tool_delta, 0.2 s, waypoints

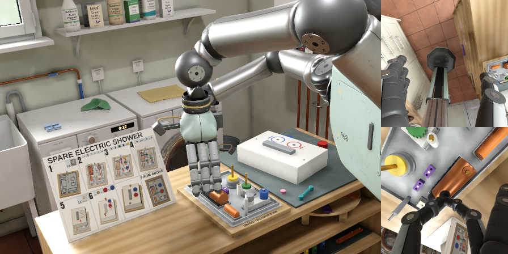R 24 794 1421, 0 100 0, -24 0 -97, 0, tips 0 -9 145, 23 96 135, 0 4 146, -23 98 133. L -7 465 863, 0 100 0, -15 0 99, 126, tips 0 76 145, 23 -74 147, 0 -74 147, -23 -74 147. Base. Camera 903, -2 38 92, 100 6 0

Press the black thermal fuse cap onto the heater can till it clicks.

R500500477500500500500t500507497i500502498m500490496r500501499 L500500500500500500500 B500500500
